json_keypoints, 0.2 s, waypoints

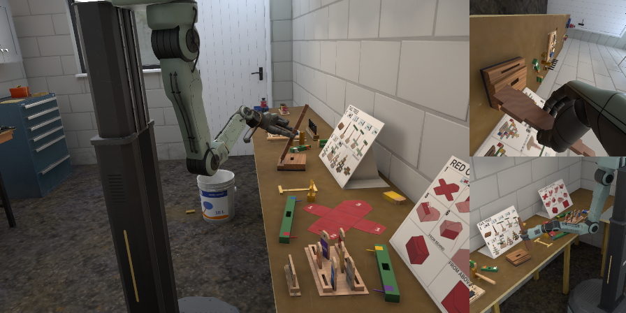R 447 483 186, 91 -9 -41, 9 100 -2, 35, tips 19 28 148, 31 82 150, 9 82 150, -14 51 68. Base. Camera 344 -1049 601, -10 94 -32, 99 9 -6
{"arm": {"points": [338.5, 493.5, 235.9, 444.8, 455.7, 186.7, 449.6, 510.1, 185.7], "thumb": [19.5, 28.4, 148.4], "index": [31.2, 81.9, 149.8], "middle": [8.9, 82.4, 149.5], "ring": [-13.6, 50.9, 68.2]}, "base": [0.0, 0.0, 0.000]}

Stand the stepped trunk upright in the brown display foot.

{"arm": {"points": [332.9, 526.7, 218.7, 445.7, 494.5, 186.6, 449.8, 533.9, 186.2], "thumb": [24.4, 64.4, 136.4], "index": [28.6, 63.2, 143.9], "middle": [6.9, 64.4, 143.5], "ring": [-13.6, 51.9, 67.2]}}
